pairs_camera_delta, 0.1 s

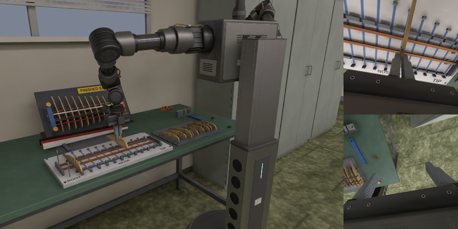R 414 -312 1846, 0 96 30, 78 -18 60, 110. L -260 109 1236, 0 96 29, 77 -19 61, 5. Base. Camera 1383, 0 -96 -29

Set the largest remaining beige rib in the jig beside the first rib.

R: position x=+0 y=+0 z=+0 | L: position x=-42 y=+13 z=-38 rotation rx=-0.4 ry=+0.0 rz=-0.1 grip=-5 | base forward=+0 left=+0 turn_left=+0.0
